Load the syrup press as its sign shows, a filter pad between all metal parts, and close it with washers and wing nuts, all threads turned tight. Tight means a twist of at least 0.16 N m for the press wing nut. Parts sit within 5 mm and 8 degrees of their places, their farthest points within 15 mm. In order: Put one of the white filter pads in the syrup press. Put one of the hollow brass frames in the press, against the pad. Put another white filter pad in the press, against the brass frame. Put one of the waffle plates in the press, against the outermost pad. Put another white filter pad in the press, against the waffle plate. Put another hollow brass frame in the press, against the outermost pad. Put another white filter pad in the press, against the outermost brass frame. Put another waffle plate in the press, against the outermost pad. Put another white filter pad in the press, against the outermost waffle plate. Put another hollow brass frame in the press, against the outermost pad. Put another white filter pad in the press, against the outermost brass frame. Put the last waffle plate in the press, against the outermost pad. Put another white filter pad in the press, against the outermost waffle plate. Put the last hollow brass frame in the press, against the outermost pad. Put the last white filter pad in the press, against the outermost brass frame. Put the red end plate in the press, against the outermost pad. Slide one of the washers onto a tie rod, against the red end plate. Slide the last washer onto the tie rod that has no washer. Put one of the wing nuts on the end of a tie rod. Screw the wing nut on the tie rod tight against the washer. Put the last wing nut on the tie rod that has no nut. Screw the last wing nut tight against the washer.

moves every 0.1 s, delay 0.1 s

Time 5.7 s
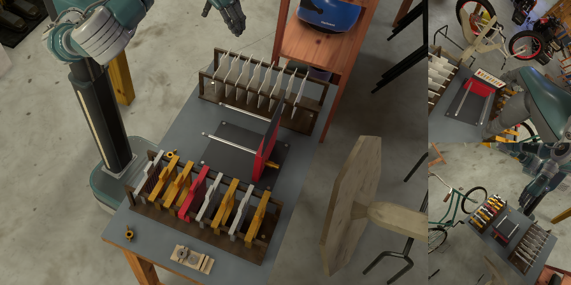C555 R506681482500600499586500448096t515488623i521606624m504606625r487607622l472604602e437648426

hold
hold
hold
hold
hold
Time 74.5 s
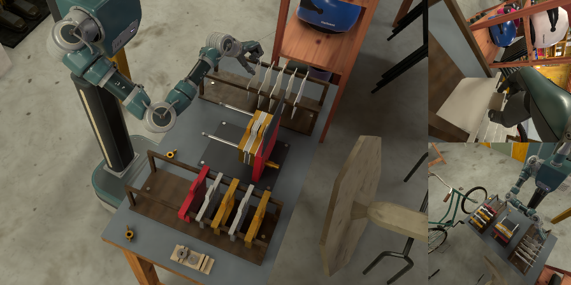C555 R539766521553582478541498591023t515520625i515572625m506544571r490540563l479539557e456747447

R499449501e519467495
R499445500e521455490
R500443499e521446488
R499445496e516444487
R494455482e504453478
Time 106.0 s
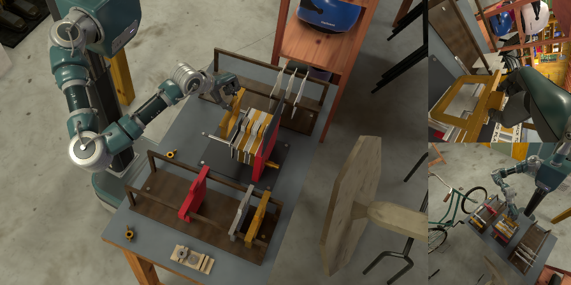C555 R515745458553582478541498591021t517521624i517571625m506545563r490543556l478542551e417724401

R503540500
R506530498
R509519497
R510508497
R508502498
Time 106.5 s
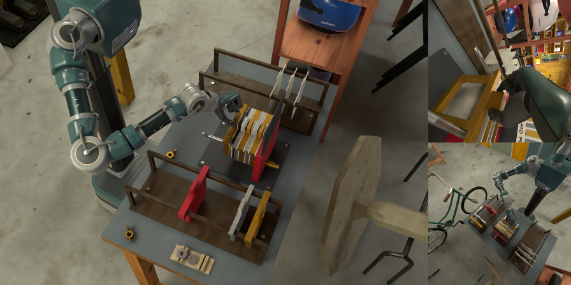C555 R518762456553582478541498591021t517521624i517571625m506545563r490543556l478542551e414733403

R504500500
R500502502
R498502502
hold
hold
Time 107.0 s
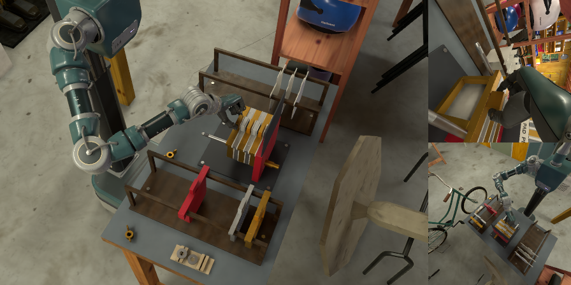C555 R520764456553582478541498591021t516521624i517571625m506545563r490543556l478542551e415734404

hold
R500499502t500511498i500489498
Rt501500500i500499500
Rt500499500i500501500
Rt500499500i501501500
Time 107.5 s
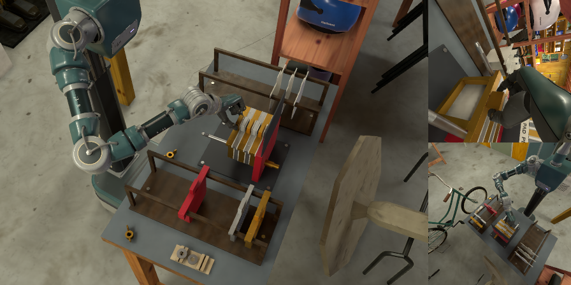C555 R520764456553582478541498591023t517520624i516572626m506545563r490543556l478542551e415734404

Rt499499500i500502500
Rt500498500i500502500
Rt499493500i499507500m500499504r500499504l501498502
Rt499494500m500498507l500499503
Ri499505500m500498507r500497504l500498506
Rm500500506r500499505
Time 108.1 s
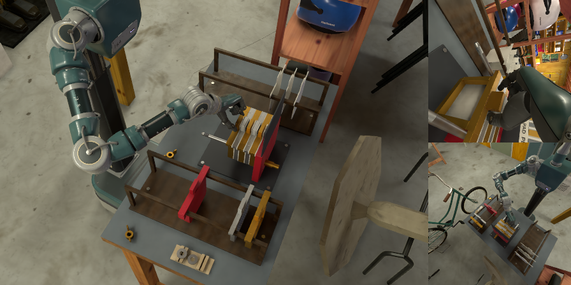C555 R520764456553582478541498591033t516513624i516579626m506543568r490542560l478540554e415734404

Rm500500505r500499505l500500502
Rr500500504l501500502
R498497502m500500502
R496492503
R493482506r500500501l500500501
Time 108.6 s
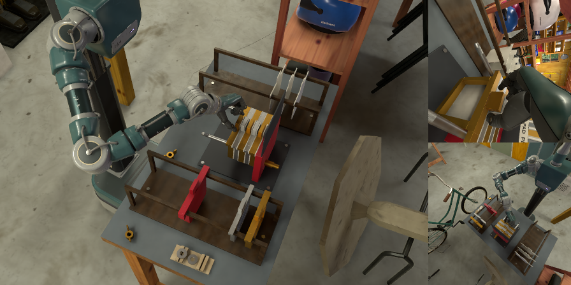C555 R519763456553582478541498591034t516512624i516580626m506543574r490540565l479539558e415733404

R491471512
R499472522
R515485534
R529498542
R534503544e546503525
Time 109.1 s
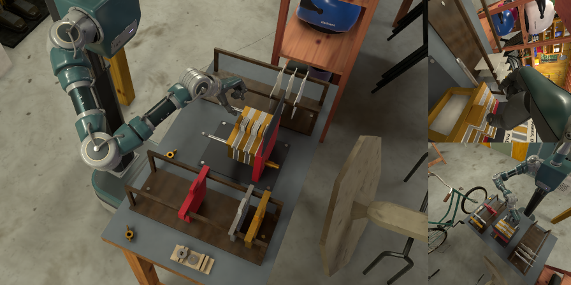C555 R522753466553582478541498591034t516512624i516580626m506543574r490540566l479539559e422731405

R533504544
R532504543
R532504544500499499500
R533503544
R533503544
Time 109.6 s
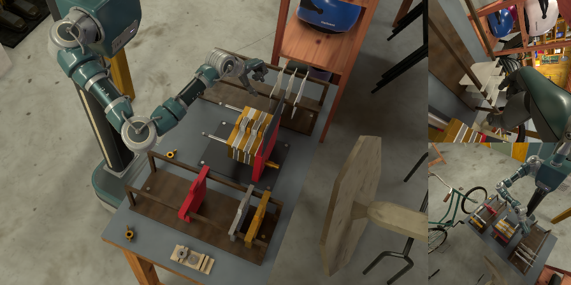C555 R540755489553582478541498591034t516512624i516580626m506543574r490540566l479539559e445733421

R533504543
R532506541
R529510539e524496538
R522516530e518491527
R512523517e511489512
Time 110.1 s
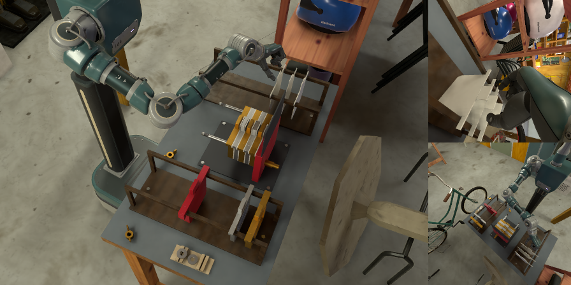C555 R557759510553582478541498591034t516512624i516580626m506543574r490540566l479539559e462732441

R504525506e504494502
R500520501e500501500
R499513500
hold
hold
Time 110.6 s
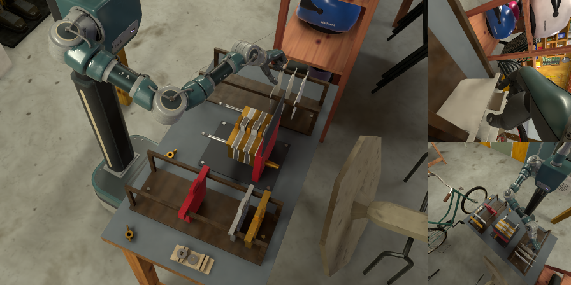C555 R559769512553582478541498591034t516512624i516580626m506543574r490540566l479539559e465730445

hold
hold
hold
R499500500
hold
R498500500
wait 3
R501500501t499505500i499495500e502496501
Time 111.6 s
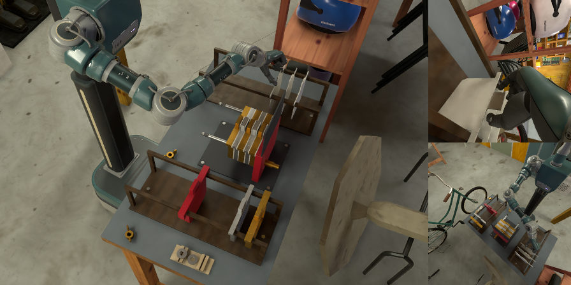C555 R559770512553582478541498591034t516512624i516580626m506543574r490540566l479539559e465730444

R502500502e503493501
Rt500505500i500495500e503495502
Rt500504500i500494500
Rt500504500
Rt500504500i500497500
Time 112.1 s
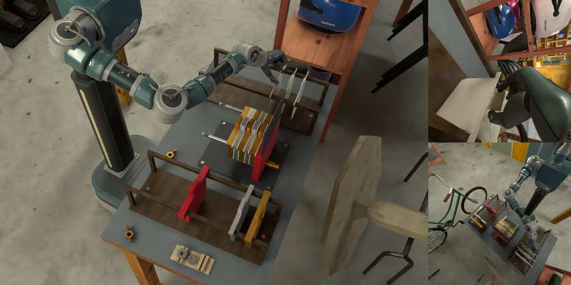C555 R560770512553582478541498591024t515519624i515573626m506543574r490540566l479539559e465728444

Rt500502500i500496500
Ri500496499m500500498r500500498l500500499
R499499501t500503500i500494499r500500497l500500498
R499494501m500500497e502494499
R499486500t500504499e504485496
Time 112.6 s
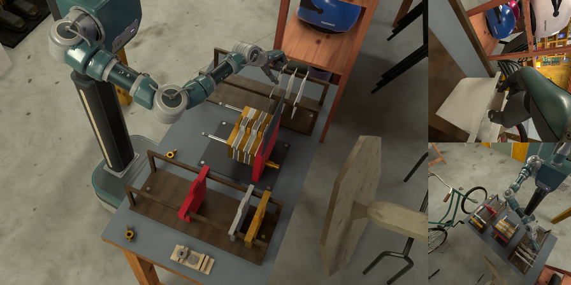C555 R560769512553582478541498591023t515519625i515571625m506543572r490540564l478539558e465729444

R499473500i500497499e506475494
R499462500500501500500e507471495
R500453500
R500449500
R499447500i501496500r500501499
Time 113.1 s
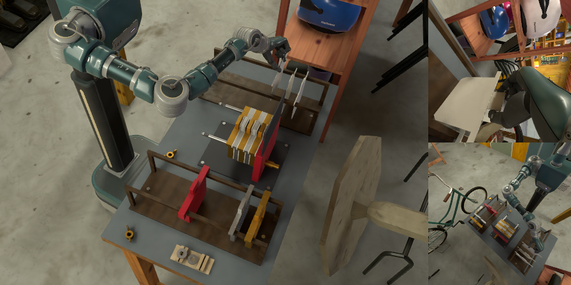C555 R560752512553582478541498591023t515519624i514571625m506543571r490540563l478539557e468717442

R499446501l501500499
R498446500
R495449496
R484462484
R473477471e483488467
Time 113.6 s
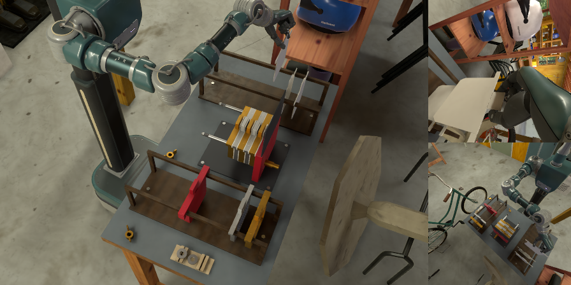C555 R558724511553582478541498591022t515519624i515571626m506543571r490541562l479539556e469702441

R466490462
R463497461
R462500462500500501500e469513461
R463501463
R464502462
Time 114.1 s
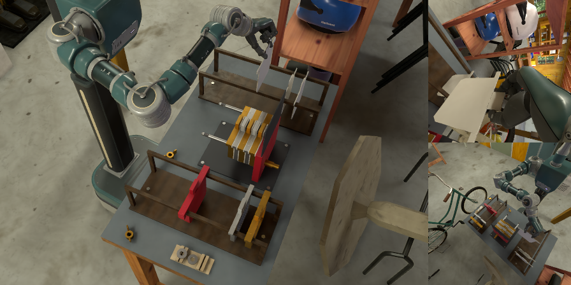C555 R540720491553582478541497591022t515519624i515571626m506543571r490541562l479539556e456702422

R464501462
R463501462
R464500463
R464502463
R466505464
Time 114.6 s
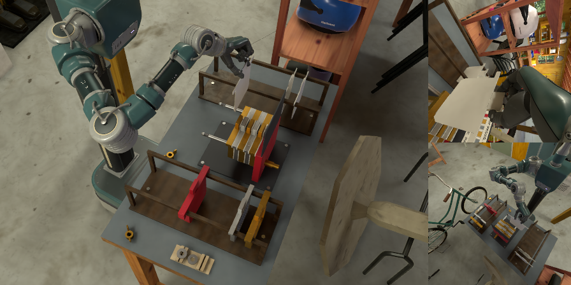C555 R521720471554581478541497591022t515519624i515571626m506543571r490541562l479539556e435706405

R473516473
R482527483
R492527493e480511495
R498519499
R500509502
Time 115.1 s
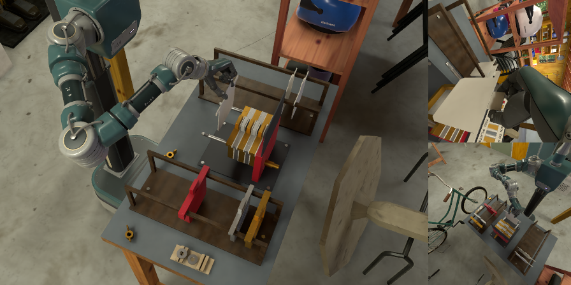C555 R510730460553582478541498591022t515519624i515571626m506543571r490541562l479539556e416711398

hold
hold
R500503502501500500500
R500509503501501500500
R501516503
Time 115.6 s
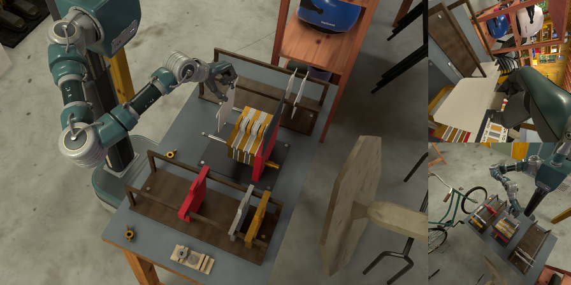C555 R511733460553582478541497591022t515519624i515571626m506543571r490541562l479539556e416712398

R502522502
R504529500
R506535498
R507539497
R507539498
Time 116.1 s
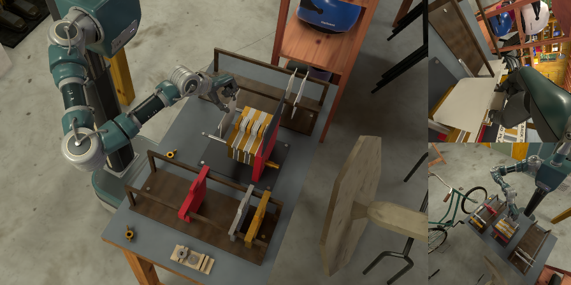C555 R513748459553582478542497591022t515519624i515571626m506543571r490541562l479539556e415719399

R507533498
R507526498
R506517499500500499500t501504500
R504511500
R502507500
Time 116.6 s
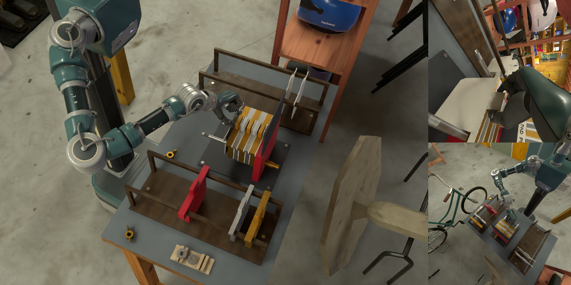C555 R517762457553582478542497591023t515519624i515571626m506543571r490541562l479539556e414726401

R501506501
R500503501
hold
Ri500497499
Rt500503500
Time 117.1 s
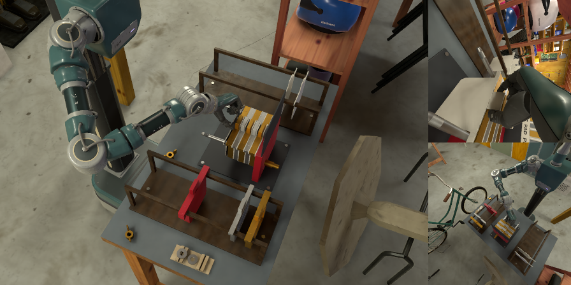C555 R517764457553582478542497591022t515519625i515571626m506543571r490541562l479539556e414727401

hold
Ri500496500
R500500502t500504499
R500500503
hold
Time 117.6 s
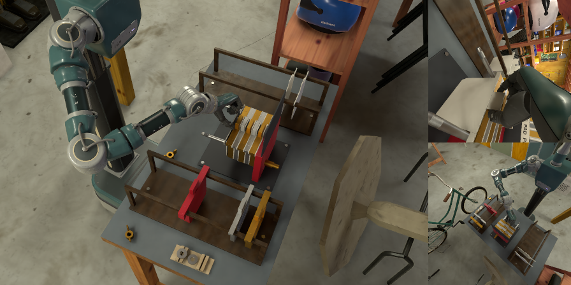C555 R517764457553582478542497591022t515519625i515571626m506543571r490541562l479539556e414727401

Rt500503500
Rt500502500i500497499r500500501l500500501
Rm500500501
Rt500501500i500499500
Ri500500501m500500499r500500499l500500499
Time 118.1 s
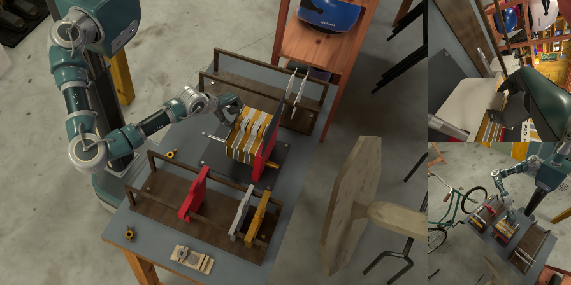C555 R517764457553582478542497591023t515519625i514571625m506543571r490541563l479539557e414727401

Rt500499500i500501500m500500499r500500499
Rt500498500i500501500
Rt500497500i500502500
Rt500497500i500503500
Rt500493500i500509500m500500502r500500502l500500501
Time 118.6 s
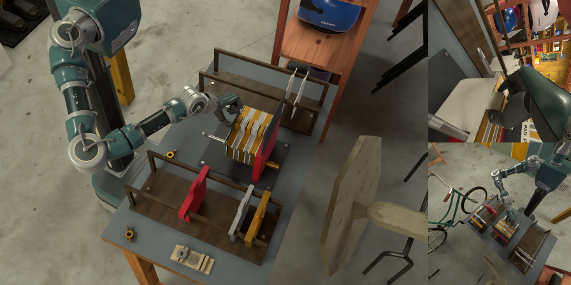C555 R517764457553582478542497591026t515517625i515574626m506543570r491541562l479539556e414727401

Rt500496500m500500503l500500502
Ri500505500
Rm500501502r500500502l500500502
R498497502
R496492503
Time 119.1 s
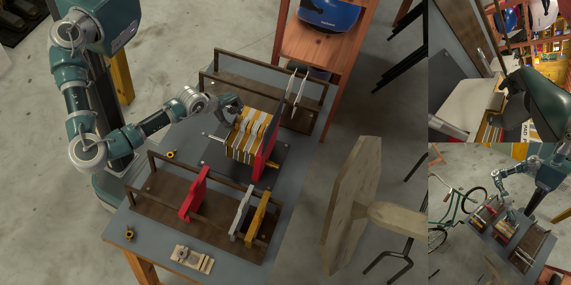C555 R517764457553582478542497591035t515512625i514581626m506543573r491541565l478539559e414727401

R492482503i501499500e497488495
R488471502
R488471490
R493482470
R499493454
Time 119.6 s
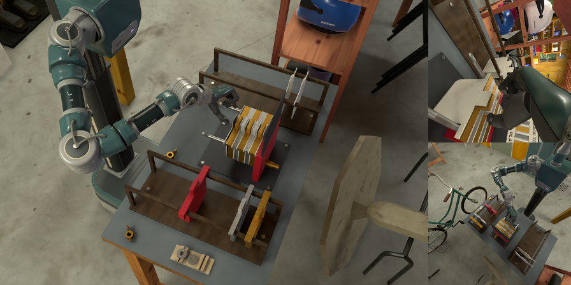C555 R513753455553582478542497591035t515512625i515581626m506544574r491541566l478539559e412722399

R501498448
R502500448
R502501448499500500500
R502500448
R501500448
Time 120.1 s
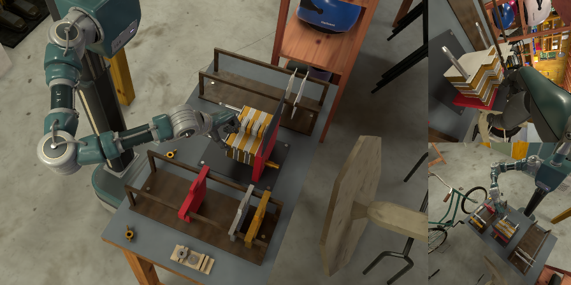C555 R513753427553582479541497591035t515512625i515581626m506544574r491541566l478539559e401718396

R502501449
R504503448499500500500
R506505449
R508507450e513502502
R510511454e519503503
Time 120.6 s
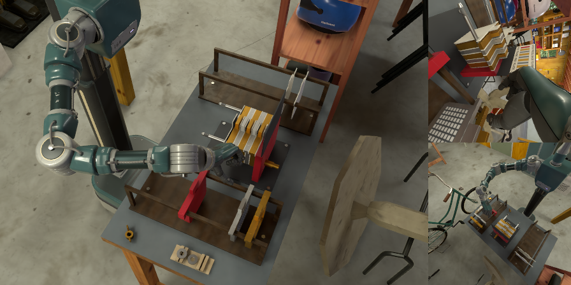C555 R514754399553582479541497591035t515512625i515581626m506544574r491541566l478539559e400719396

R510517459498500500500e522505504
R508523471
R505525484
R501524495
R499519500
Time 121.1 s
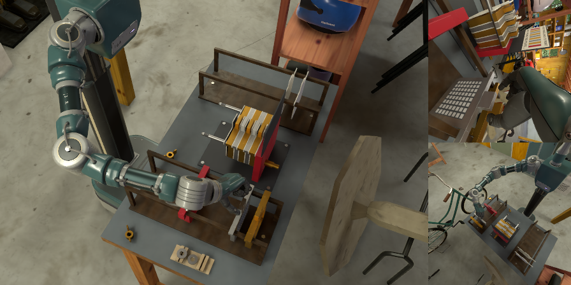C555 R518765383553582479540497592035t515512625i515581626m506544574r491541566l478539559e409722398

R499512502
hold
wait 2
R500499501
Rt500503500i500498500
R500498502t500508500i500492500
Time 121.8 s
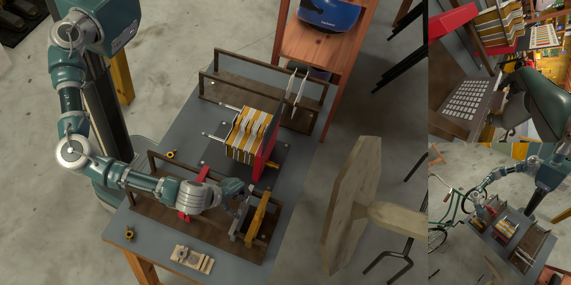C555 R518770383553582478541498591035t515512625i515581626m506544574r491541566l478539559e409725399

R499497502t500512500i500488500
Rt500511500i500492500
Rt500504499i500496499
Rt500503499i500491498
Rt501512497i502482496m500500498r499500498l501500498
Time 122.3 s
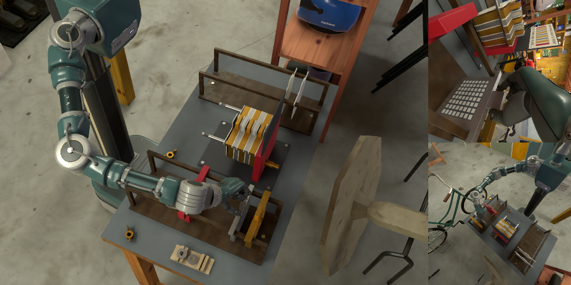C555 R518769383553582478540498591022t515521625i515573626m506544574r491541566l478539559e409724399

Rt502521495i503475493m500500497r499500497
Rt502523494i503475492m500500497l501500497
Rt502524493i503475492m500500497r500500497
Rt502524494m500500497r500500497l501500498
Rt502523494m500500497l500500498
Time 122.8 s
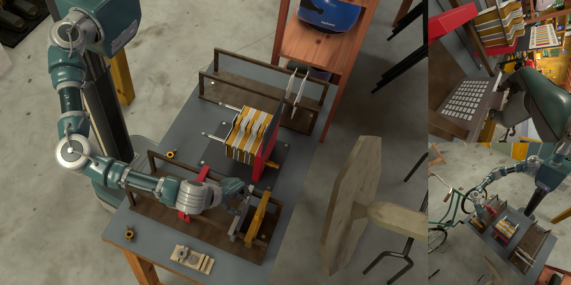C555 R518770383553582478540498591021t515521624i514570625m507544570r490541562l479539556e409725399

R499498502m500500497r500500497l500500498
hold
Rm500500497r500501497l500501498
hold
hold
R500492502t501524494m500501498r500501498l500501499
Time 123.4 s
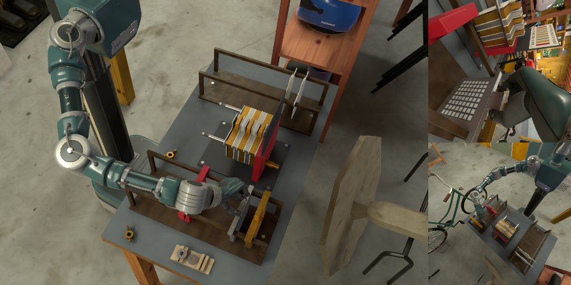C555 R518770383553582478541498591021t515521624i514570625m507544565r490541558l478540552e409724399

R500484502
R500469502
R498456502
R499446502e502476494
R499444502
